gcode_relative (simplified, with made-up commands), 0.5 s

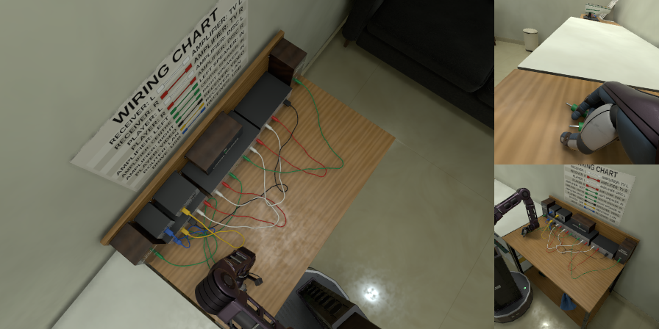R 134 -367 12, 1 51 -86, 100 -1 0, 12, tips 14 22 104, 13 56 105, 5 36 63, -8 34 56, -17 33 50. Base. Camera -9 -502 1240, -14 -20 -97, -79 61 0

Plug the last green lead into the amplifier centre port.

G91 G1 X9.5 Y-24.0 Z-0.4 A0.0 B0.0 C0.0 S12.5
M100 (thumb) -1.2 0.0 0.1
